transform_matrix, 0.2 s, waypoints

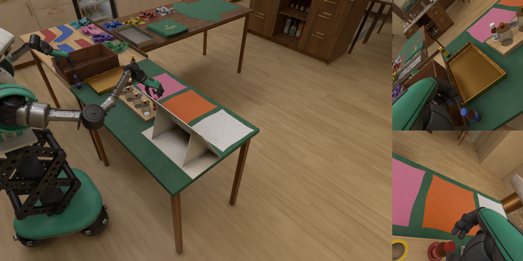R 687 -241 939, -1 0 -100, 91 -41 -1, 31, tips 15 24 124, 24 69 125, 6 70 126, -10 41 66, -21 39 59. L 404 271 992, 0 1 -100, -100 0 0, 41, tips 15 -19 124, 21 -75 125, 4 -75 125, -12 -76 122, -27 -78 110. Base. Camera 67 -1270 1792, 49 53 -69, 75 -67 2
right matrix: 0.412 0.911 -0.006 0.687 0.911 -0.412 0.005 -0.241 0.002 -0.008 -1.000 0.939; gripper: 0.031; thumb: 0.015 0.024 0.124; index: 0.024 0.069 0.125; middle: 0.006 0.070 0.126; ring: -0.010 0.041 0.066; little: -0.021 0.039 0.059
left matrix: 0.000 -1.000 0.001 0.404 -1.000 0.000 0.011 0.271 -0.011 -0.001 -1.000 0.992; gripper: 0.041; thumb: 0.015 -0.019 0.124; index: 0.021 -0.075 0.125; middle: 0.004 -0.075 0.125; ring: -0.012 -0.076 0.122; little: -0.027 -0.078 0.110
base: 0.000 0.000 0.000

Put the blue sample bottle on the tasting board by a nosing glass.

right matrix: 0.412 0.911 -0.007 0.684 0.911 -0.412 0.005 -0.238 0.001 -0.008 -1.000 0.975; thumb: 0.015 0.023 0.124; middle: 0.006 0.070 0.125
left matrix: 0.000 -1.000 0.001 0.403 -1.000 0.000 0.011 0.271 -0.011 -0.001 -1.000 0.992; gripper: 0.042; thumb: 0.015 -0.018 0.124; index: 0.021 -0.074 0.125
